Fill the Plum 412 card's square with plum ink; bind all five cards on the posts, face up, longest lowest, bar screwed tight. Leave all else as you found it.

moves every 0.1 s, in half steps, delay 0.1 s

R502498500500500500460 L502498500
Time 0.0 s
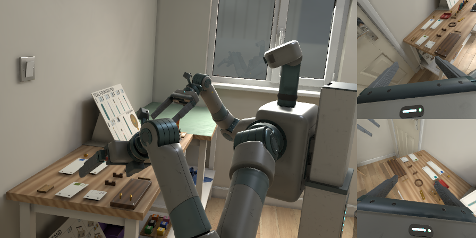C512 R488589641438558446437505578128e576611712 L456595494446560559580515558128e532624424

R502498504500502500460
R501500512502508498460
R502502524504516494460
R503502538509526491460
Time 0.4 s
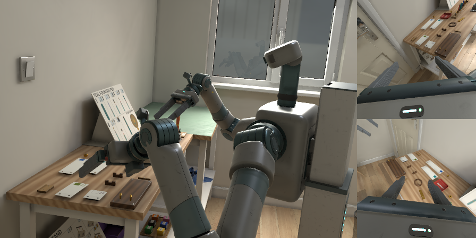C512 R487589642437559449439505579067e576611712 L456595494446560559580515558128e531624424

R502504550511532487476
R503506556511538483500
R503506558510540483500
R503506558510540481500
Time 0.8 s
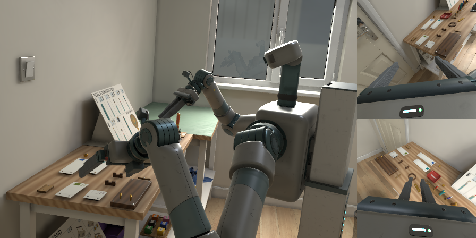C512 R487590650434567465456504590028e577605714 L456595494446560559580515558128e531624424

R503506560510540481500
R505504561508540481500
R505506559506540480500e490454505
R507506559506540480500e495444508
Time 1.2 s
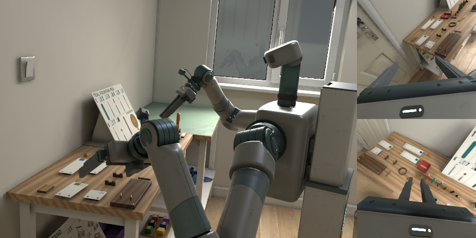C512 R487591659436575482477503597028e575598715 L456595494446560559580515558128e532624424

R507506559504540480500e501434510
R509504559504540480500e507432513
R509504557502540480500e503430508
R509504557500540478500e501434506
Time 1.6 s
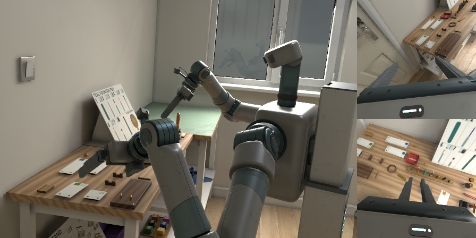C512 R488593671444583501504502600028e576587717 L456595494446560559580515558128e532624424

R509504555500538480500e502434504
R510504553498538480500e504438502
R508502543497532484500e502446500
R507502531497524488500e502462500
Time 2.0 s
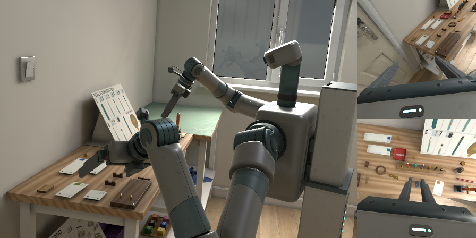C512 R489594680457590512527501596028e576576718 L456595494446560559580515558128e531624424

R506500519499514494500e498478498
Re500492500
hold
R502500500
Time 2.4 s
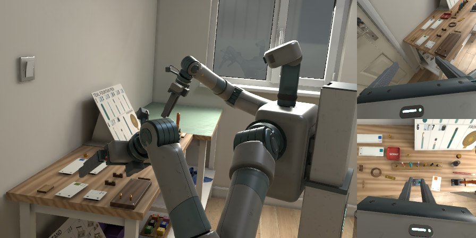C512 R490594683462591514536500593028e577571718 L456595494446560559580515558128e531624424

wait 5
R504498500
R506496503
hold
hold
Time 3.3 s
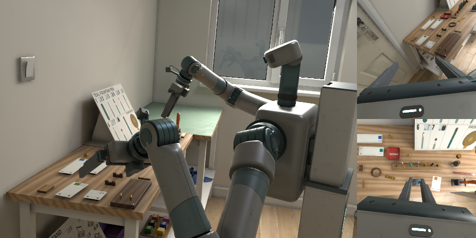C512 R490594683462591514535500594028e577571718 L456595494446560559580515558128e532624424

R502498500
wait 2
R504494500 L504492500
R504484500e500482500 L504482500e498484500
R504466500e500466500 L504464500e498466500
R502450500e498450500 L502448500e498450500
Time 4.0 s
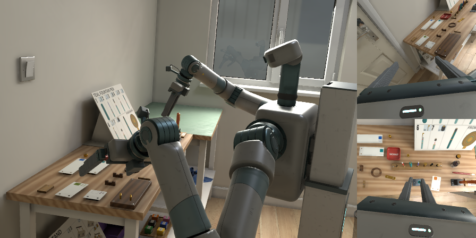C512 R490593683462591514535500594028e577570718 L456593494446560559580515558128e531623424

R502436500e496442498 L504436500e494438497
R502436500e496442498 L502436502e494438497
R502438500e496444498 L502438502e494440497
R504446502e498448500 L502444502e498446500
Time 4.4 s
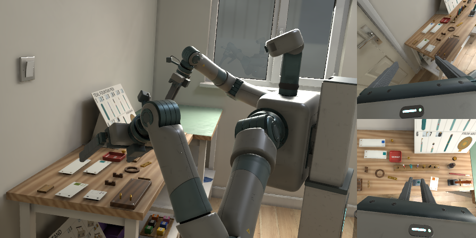C512 R490582683462591514535500594028e577560718 L456583494446560559580515558128e531614423

R504448502e498448500 L504446500e500448500
R504448502e498450500 L504448500e500450500
R502448500e498450500 L504448500e500450500
R502448500e498450500 L502448500e500448500
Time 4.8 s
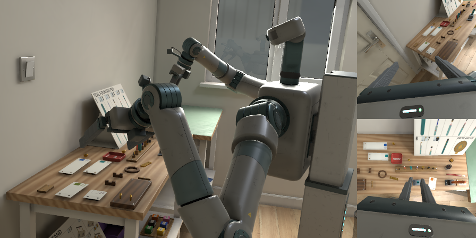C512 R490573683462591514535500594028e577551718 L456574494446560559580515558128e530604423

R502456500e500452500 L502454500e504452502
R504470500e500466500 L502468500e508466503
hold
hold
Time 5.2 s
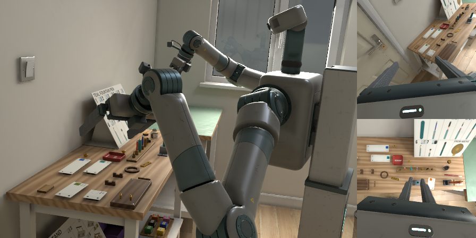C512 R490566683462591514535500594028e577543718 L456567494446560559580515558128e531596424

hold
hold
hold
hold
B504497509
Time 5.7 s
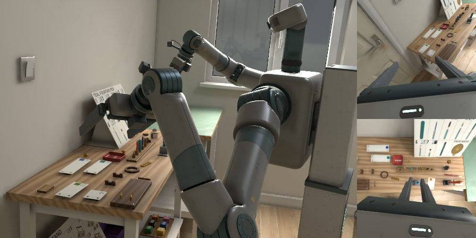C512 R490566683462591514535500594028e577542718 L456567494446560559580515558128e532596424

B510492524
B518487542
B524483554
B528481562
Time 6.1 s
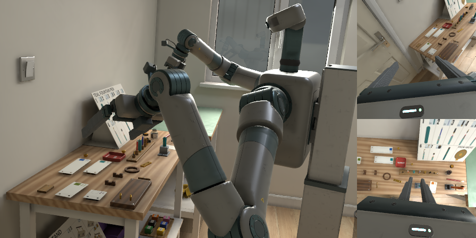C512 R483565680461591513531500595028e564543721 L458567489443559557577515561128e539595424

B528481563
B525483558
B520486547
B513491532
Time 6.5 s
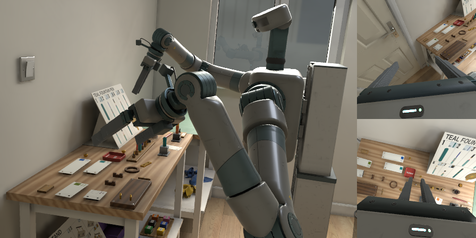C512 R453566668460591504511500599028e529542723 L467567475433560544564515576128e558596426

B506496514
hold
hold
hold
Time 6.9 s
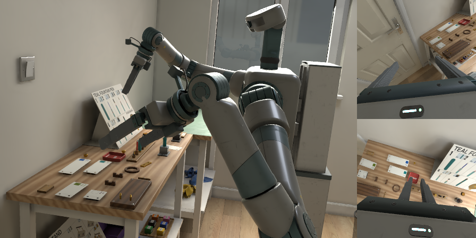C512 R445566662459591502506500600028e518542722 L470567471431559540559515579128e563596428

hold
hold
hold
hold
